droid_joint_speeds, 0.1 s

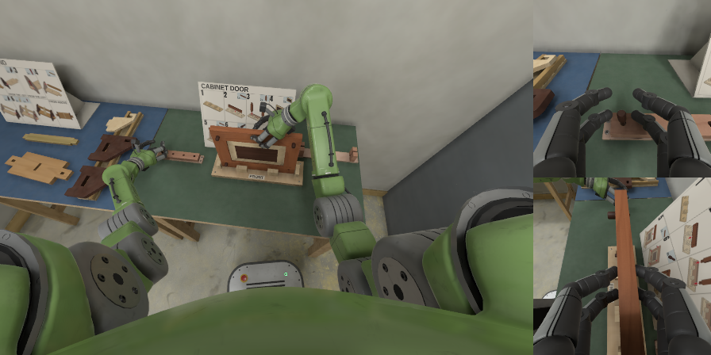R joints -3 -1 54 62 81 -122 71, 565 -11 242, 16 64 -76, 97 -23 1, 16, tips 18 -10 144, 18 21 148, -18 21 148, -18 -10 143. L joints 36 25 15 32 84 -53 14, 691 439 70, 87 -19 -45, -21 -98 0, 28, tips 19 22 146, 18 -22 147, -18 -22 147, -18 22 147. Torso joints 787. Base. Head -5 62. Camera 97 -4 815, 47 -4 -88, -8 -100 0

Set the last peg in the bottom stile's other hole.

[0.00, 0.00, 0.00, 0.00, 0.00, 0.00, 0.00, 1.00, 0.000, 0.000, 0.000, 0.000, 0.000, 0.000, 0.000, 0.000, 0.000, 0.000, 0.000, 0.000, 0.00, 0.00, 0.00, 0.00, 0.00, 0.00, 0.00, 0.89, 0.000, -0.045, 0.000, 0.000, 0.039, 0.000, 0.000, 0.064, -0.020, 0.000, -0.064, -0.020, 0.000, 0.000, 0.000, 0.00, 0.00, 0.00]
